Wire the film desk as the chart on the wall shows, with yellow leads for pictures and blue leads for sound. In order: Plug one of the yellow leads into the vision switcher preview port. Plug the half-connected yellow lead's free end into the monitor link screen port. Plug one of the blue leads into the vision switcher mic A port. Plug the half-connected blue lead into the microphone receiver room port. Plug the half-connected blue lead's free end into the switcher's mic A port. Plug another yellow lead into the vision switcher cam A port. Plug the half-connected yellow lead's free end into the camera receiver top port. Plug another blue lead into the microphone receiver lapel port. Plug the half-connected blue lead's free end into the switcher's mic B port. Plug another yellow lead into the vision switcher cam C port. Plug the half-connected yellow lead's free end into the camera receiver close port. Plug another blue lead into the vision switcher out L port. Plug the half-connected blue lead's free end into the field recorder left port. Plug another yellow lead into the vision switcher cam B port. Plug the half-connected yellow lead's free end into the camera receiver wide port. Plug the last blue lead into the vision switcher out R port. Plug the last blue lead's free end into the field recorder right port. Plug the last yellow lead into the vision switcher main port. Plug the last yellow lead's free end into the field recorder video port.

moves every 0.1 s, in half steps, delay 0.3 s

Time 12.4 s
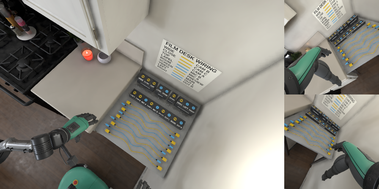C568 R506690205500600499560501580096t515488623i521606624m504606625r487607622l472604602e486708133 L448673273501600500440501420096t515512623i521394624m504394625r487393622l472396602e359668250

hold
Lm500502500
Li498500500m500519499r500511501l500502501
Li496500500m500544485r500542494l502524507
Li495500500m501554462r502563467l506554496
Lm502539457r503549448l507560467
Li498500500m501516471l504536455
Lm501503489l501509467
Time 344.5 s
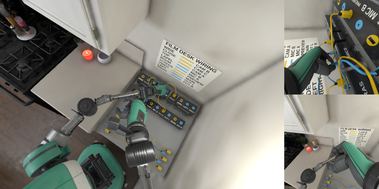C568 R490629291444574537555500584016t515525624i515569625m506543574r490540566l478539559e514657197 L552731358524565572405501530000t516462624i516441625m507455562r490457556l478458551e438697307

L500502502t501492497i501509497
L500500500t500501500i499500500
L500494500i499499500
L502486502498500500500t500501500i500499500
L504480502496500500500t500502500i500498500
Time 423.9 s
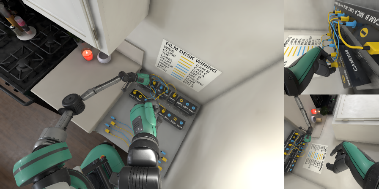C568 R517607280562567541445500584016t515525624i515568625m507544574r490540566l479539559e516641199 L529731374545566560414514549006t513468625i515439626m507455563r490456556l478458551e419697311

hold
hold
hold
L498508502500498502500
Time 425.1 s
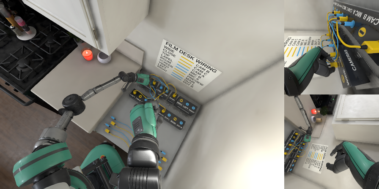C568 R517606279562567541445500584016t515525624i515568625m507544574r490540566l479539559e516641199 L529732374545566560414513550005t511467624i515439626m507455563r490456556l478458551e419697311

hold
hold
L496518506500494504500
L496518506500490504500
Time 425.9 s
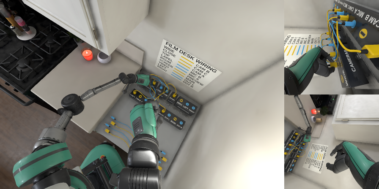C568 R517606279562567541445500584016t515525624i515568625m507544574r490540566l479539559e516641199 L528732374541566563411513544004t510466624i515438626m507455563r490456556l478458551e418697311

hold
hold
hold
hold
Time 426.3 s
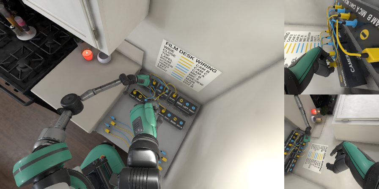C568 R517606279562567541445500584016t515525624i515568625m507544574r490540566l479539559e516641199 L528733374538566564409514540004t508466623i515438626m507455563r490456556l478458551e417697311

hold
hold
hold
hold
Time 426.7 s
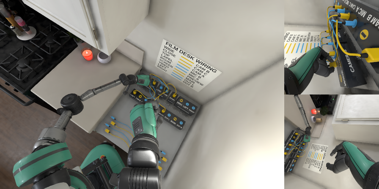C568 R517606279562567541445500584016t515525624i515568625m507544574r490540566l479539559e516641199 L528733374538566564409514540004t508466623i515438626m507455563r490456556l478458551e417697311

hold
hold
hold
hold
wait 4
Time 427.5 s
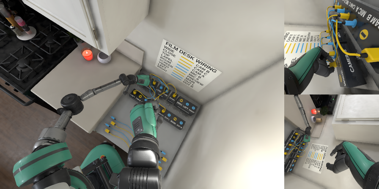C568 R517606279562567541445500584016t515525624i515568625m507544574r490540566l479539559e516641199 L528733374538566564409514540004t508466624i515438626m507455563r490456556l478458551e418697311

hold
hold
hold
hold
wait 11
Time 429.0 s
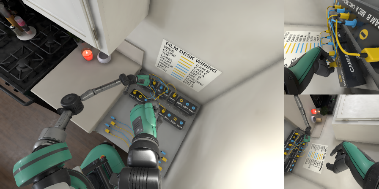C568 R517606279562567541445500584016t515525624i515568625m507544574r490540566l479539559e516641199 L528733374538566564409514540004t508466624i515438626m507455563r490456556l478458551e418697311

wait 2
L498510504
L498506502t510468486i507536483
L500502502t509477491i505527488m500500502r500501502l501500501
L500498502t508494498i502510496m499501504r500502506l501501503
L502494502503506506500t507506501i499497499m499503508r500504507l501502507
L504488502505512508500t507507501i499495499m500501508r500502507l500502504
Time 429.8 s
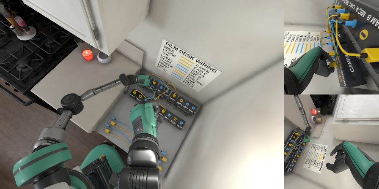C568 R517607280562567541445500584016t515525624i515568625m507544574r490540566l479539559e516641199 L528733374538566564409514539004t508466624i515438626m507455563r490456556l478458551e417697311

L504478502505516508500t505506500i499495499m500500506r500501505
L504476500505516510500m500499503r500500502l500500502
L504476500505516510500t500501500i500499500r500500501
L502482500505514508500t499499500m500500501
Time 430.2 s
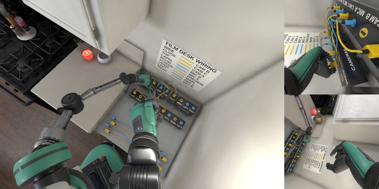C568 R517607280562567541445500584016t515525624i515568625m507544574r490540566l479539559e516641199 L528732374538567564410510543010t514471624i515435625m506458571r490460563l478460557e418696311

L500490500504508504500l501500501
L500496500i500501500
hold
hold
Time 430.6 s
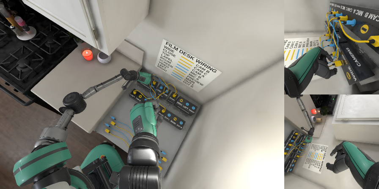C568 R518607280562567541445500584016t515525624i515568625m507544574r490540566l479539559e516641199 L529727374541567562416502554015t516474624i515432625m506457574r490460566l478460559e422693312

hold
L502498498t500498500i500501500
Lt500496500i500504500
hold
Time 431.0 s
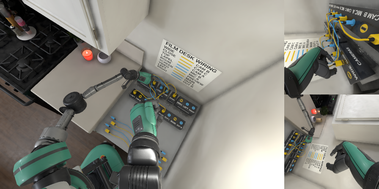C568 R518607280562567541445500584016t515525624i515568625m507544574r490540566l479539559e516641199 L529727375541567562416501555013t515473624i515433625m506457574r490460566l479460559e422693312

L500500500t500496500i500504500
Lt499497500i500504500
Lt499497500i500505500
Lt499497500i500505500
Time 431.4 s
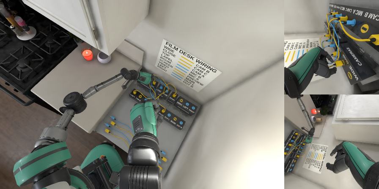C568 R518607280562567541445500584016t515525624i515568625m507544574r490540566l479539559e516641199 L529727374541567562416501554010t516471624i515435625m506457574r490460566l479460559e422693312

Lt500496500i501506500
Lt500496500i501507499
Lt500496500i501508499
Lt500496500i500506500
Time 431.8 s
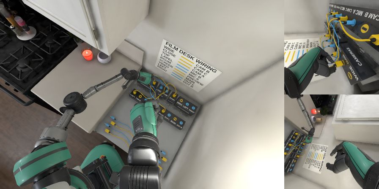C568 R518607280562567541445500584016t515525624i515568625m507544574r490540566l479539559e516641199 L530727374541567562416501555004t515466624i515439626m506457574r490460566l479460559e422693312

Lt500495500i500499500
Lt501497499i501504499
Lt501491497i502511496m500500499r500499499l500500499
Lt502486495i503517494m500500497r500500497l500500497
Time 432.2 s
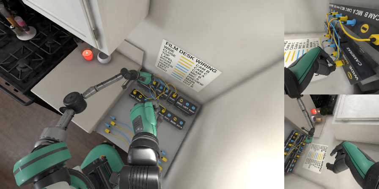C568 R518607280562567541445500584016t515525624i515568625m507544574r490540566l479539559e516641199 L529727374541567562416501554000t514463625i516445626m506457574r490460566l479460559e422693312

Lt502484494i503518493
Lm500500497r500500497l501500498
Lm500500497r500500497l501499498
Lm500500497r500500497l500499498
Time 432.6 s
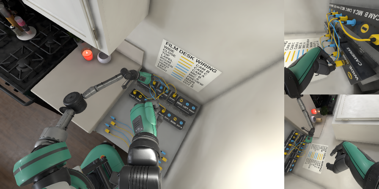C568 R518607280562567541445500584016t515525624i515568625m507544574r490540566l479539559e516641199 L529727374541567562416501554000t514462624i516445626m506457574r490460565l479460558e422693312

L498504502m500500497r500500497l500500498
L498506502m500500497r500500497l500500498
L496510504
L496516504m500500497r500499498l500499498
L496520506
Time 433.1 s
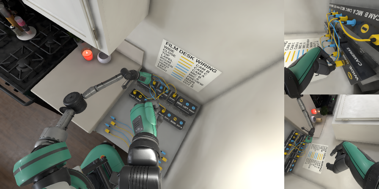C568 R518607280562567541445500584016t515525624i515568625m507544574r490540566l479539559e516641199 L529727374541567562416501554000t514462624i517446626m506457568r490460560l479460554e422693312

L496524506
L494528505i503517494m500499498r499499499l500499499
L493532507500502504500
L493530509
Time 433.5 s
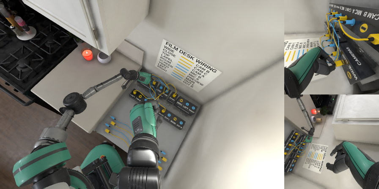C568 R517606279562567541445500584016t515525624i515568625m507544574r490540566l479539559e516641199 L529727375542566562416502554000t514462624i516446626m506456564r491459557l479459552e422693312

L493532509m500499500r500498499
L496534506
L496534504
L496534504
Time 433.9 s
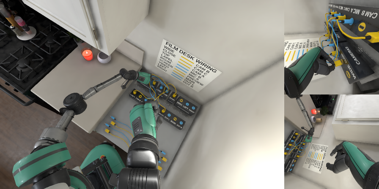C568 R517606279562567541445500584016t515525624i515568625m507544574r490540566l479539559e516641199 L529728375543565562417502555000t512461624i516445627m506456563r490459557l478458551e422694311

L493534507
hold
hold
L496534506
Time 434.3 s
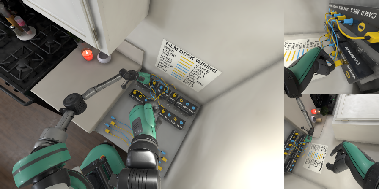C568 R517606279562567541445500584016t515525624i515568625m507544574r490540566l479539559e516641199 L529728375543565562417502555000t512461624i516445627m506455563r490457556l478458551e422694311

L496534504
L496536502
hold
L496538504
L499536506
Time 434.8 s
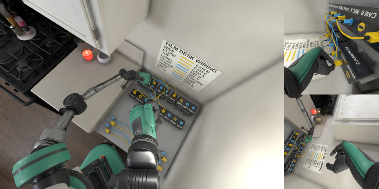C568 R517606279562567541445500584016t515525624i515568625m507544574r490540566l479539559e516641199 L528728375543565562417503555000t512461624i516445627m506455563r490457556l478458551e422695311

L496534506
L493532507
hold
hold
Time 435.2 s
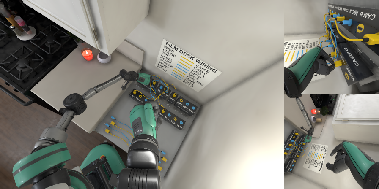C568 R517606279562567541445500584016t515525624i515568625m507544574r490540566l479539559e516641199 L529729374543565562417502555000t512460624i516445627m506455563r490457556l478458551e422695311

hold
L496520506e500492502
L498510504
L500502502
L500496500
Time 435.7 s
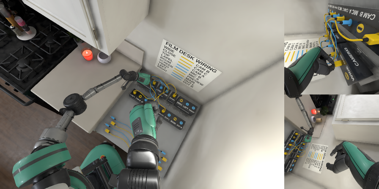C568 R517606279562567541445500584016t515525624i515568625m507544574r490540566l479539559e516641199 L529729374543565562417502555000t512460623i516444627m506455563r490457556l478458551e422695311

hold
L498502500
Lt503493497i502511495m500501502r500501502l500501501
Lt502505500i499497499m500502507r500501504l501502505
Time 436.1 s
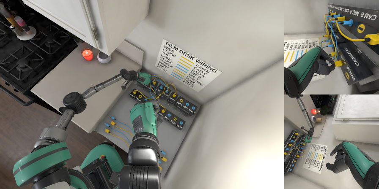C568 R518607280562567541445500584016t515525624i515568625m507544574r490540566l479539559e516641199 L529729374542567562417501555000t513460624i516445627m506455563r490457556l478458551e422693312

Lt502513501i499488499m500500508r500503507l501503506
Lt502514501i499487499m500500508r500502507l501502506
Lt500509500i499487499m500500505
Lt500503500i499492500
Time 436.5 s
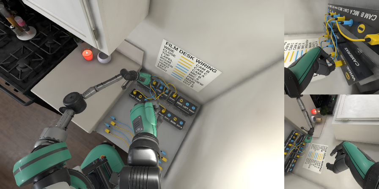C568 R518607280562567541445500584016t515525624i515568625m507544574r490540566l479539559e516641199 L529729374542567562417501555000t514462624i516444626m506456566r490458558l478459553e422693312

Li500498501r500500502l500500501
L500498498i500502501l500500501
L493492489
L486484479
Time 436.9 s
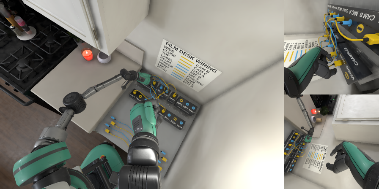C568 R517607280562567541445500584016t515525624i515568625m507544574r490540566l479539559e516641199 L529729374541567562417501555017t515475624i515430625m507456574r490460565l479461559e422693312

L482476474
L482474472
L484474477500498502500
L487476483
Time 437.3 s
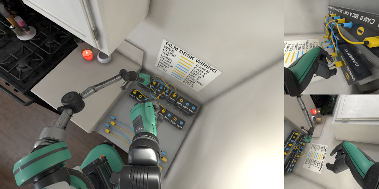C568 R518607280562567541445500584016t515525624i515568625m507544574r490540566l479539559e516641199 L528728373541567562417501555016t515475625i515431626m507456574r490460566l479461559e418693312

L495486492
hold
L500500500
hold
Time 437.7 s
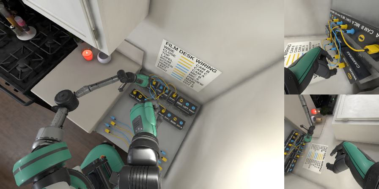C568 R517607280562567541445500584016t515525624i515568625m507544574r490540566l479539559e516641199 L524722367540567563416500554016t515475625i515432626m507456574r490460566l479461559e412690314

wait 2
Le498490504
Le497476508
L500498500e495468508
Le495466508
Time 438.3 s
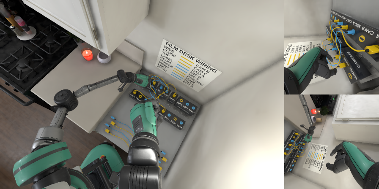C568 R518607280562567541445500584016t515525624i515568625m507544574r490540566l479539559e516641199 L524722367540567562416500554016t515475625i515432626m507456574r490460566l479461559e411690314

Le497466508
Le498470506
Le498468504
Le502468504
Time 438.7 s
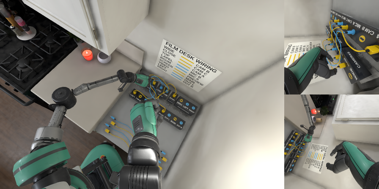C568 R518607280562567541445500584016t515525624i515568625m507544574r490540566l479539559e516641199 L524722367540567562416500554016t515475625i515432626m507456574r490460566l479461559e411684315

Le504470504
L498500500e506472504
Le504472502
Le502470500
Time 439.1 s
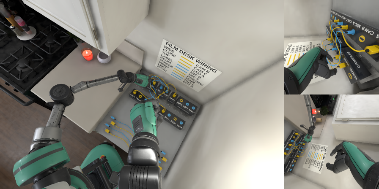C568 R518607280562567541445500584016t515525624i515568625m507544574r490540566l479539559e516641199 L524722367540567562416500554016t515475625i515432626m507456574r490460566l479461559e410677316

hold
hold
L500500500
hold
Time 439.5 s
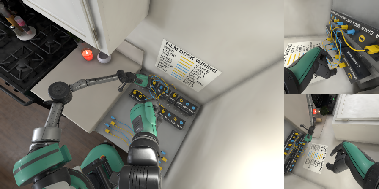C568 R518607280562567541445500584016t515525624i515568625m507544574r490540566l479539559e516641199 L524722367540567562416500554016t515475625i515432626m507456574r490460566l479461559e411671317

hold
L503494490494496498500
L504490478486490497500t500499500
L507486464480486496500
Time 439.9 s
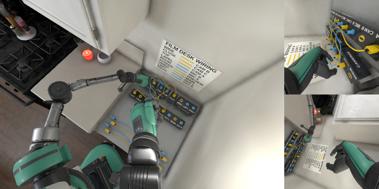C568 R518607280562567541445500584016t515525624i515568625m507544574r490540566l479539559e516641199 L524722367540567562416500555016t515475625i515432626m507456574r490460566l479461559e411671317

L510484455474482494500i500501500e496468500
L515484441470478493500e502466500
L516484429468478495500e500464498
L517486419468478495500e502472498
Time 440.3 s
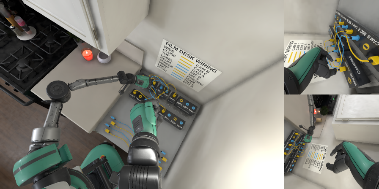C568 R518607280562567541445500584016t515525624i515568625m507544574r490540566l479539559e516641199 L525720362538572558412508548015t515474625i515432626m507456574r490460566l479461559e411669317

L517486415468476493500t500499500
L517494413468476493500
L519494415468476493500i500501500
L519498415468476493500
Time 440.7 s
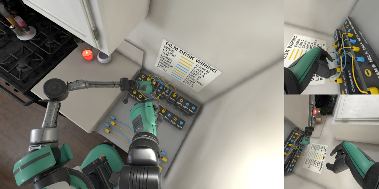C568 R518607280562567541445500584016t515525624i515568625m507544574r490540566l479539559e516641199 L529717346533582546407520530015t515474625i515432626m507456574r490460566l479461559e411662317

L517500415468478493500
L517502413468478493500
L517502413468478493500t500499500i500501500
L517506415468478495500e526510498
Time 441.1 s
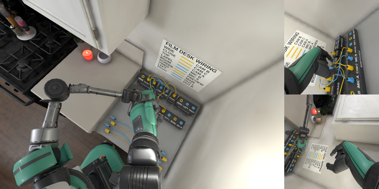C568 R518607280562567541445500584016t515525624i515568625m507544574r490540566l479539559e516641199 L532717327531590532405529508014t515473625i515433626m507456574r490460566l479461559e412662317

L517508415468478495500e532510497
L517512415468476493500e532516497
L517514415468476493500e537522495
L517516417468478493500e539524493
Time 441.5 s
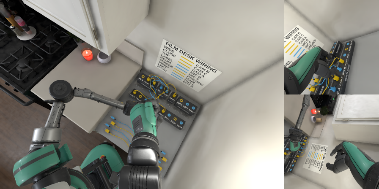C568 R517607280562567541445501584016t515525624i515568625m507544574r490540566l479539559e516641199 L536718309531594516407533486012t515472625i516434626m507456574r490460566l479461559e416666317

L517518417470478493500t500499500i500501500e541526491
L515522417470478493500e541530489
L515524417468478493500t500498499i500502499e543534486
L515530419468478493500t500499500i500501500e544536484
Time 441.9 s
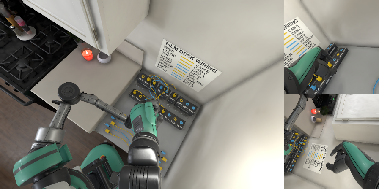C568 R518607280562567541445500584016t515525624i515568625m507544574r490540566l479539559e516641199 L540721291534594500412532464012t515472625i516434626m507456574r490460566l479461559e423670316

L515532423470478493500
L512534431470478495500i499500500
L511534439468478495500
L509536447468478493500
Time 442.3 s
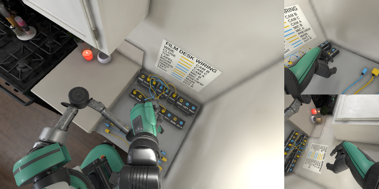C568 R518607280562567541445500584016t515525624i515568625m507544574r490540566l479539559e516641199 L544727273540590485421525444010t515471624i516435626m507456574r490460566l479461559e432676313

L506536454470478493500
L503536464470478493500e514538481
L505532470472478494500
L502528478478482496500
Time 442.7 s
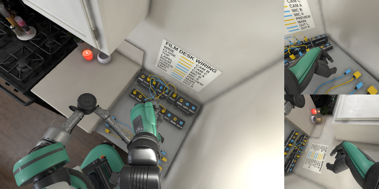C568 R518607280562567541445500584016t515525624i515568625m507544574r490540566l479539559e516641199 L547734260547583472433514427010t515471625i515436625m507456574r490460566l479461559e440686308

L501524484484488497500
L501518488490494497500
L501512492
L500506498
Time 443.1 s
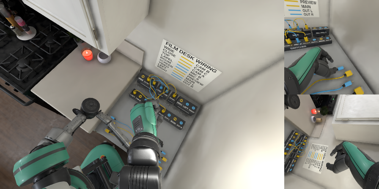C568 R518607280562567541445500584016t515525624i515568625m507544574r490540566l479539559e516641199 L548740254555576465444502417010t515471625i515436625m507456574r490460566l479461559e442694304

hold
L500500500
hold
hold
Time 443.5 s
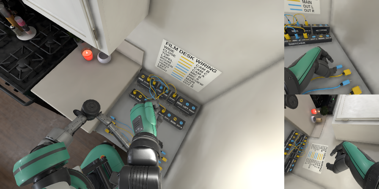C568 R518607280562567541445500584016t515525624i515568625m507544574r490540566l479539559e516641199 L548743253556574463446500416010t515471625i515436625m507456574r490460566l479461559e442697303

L506504495
L515512487
L521520484
L521524486502500500500
L517528489e517508483
L511528491
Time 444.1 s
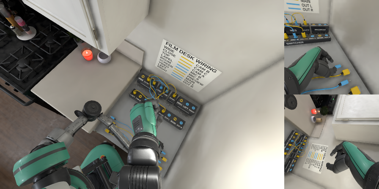C568 R517607280562567541445501584016t515525624i515568625m507544574r490540566l479539559e516641199 L550745251556574463446500416010t515471625i515436625m507456574r490460566l479461559e444698302

L506522495
L502514496
L500506500
Lt499500500
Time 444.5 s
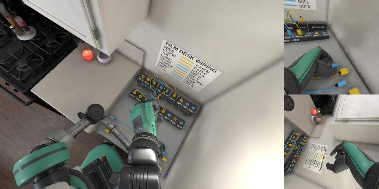C568 R518607280562567541445500584016t515525624i515568625m507544574r490540566l479539559e516641199 L554750249556574464445500416010t515471625i515436625m507456574r490460566l479461559e447700298

Lt499497500i500502500
Lt499495500i501505500
Lt499494500
Lt499494500i501505500
L500504502t498494499i500505500
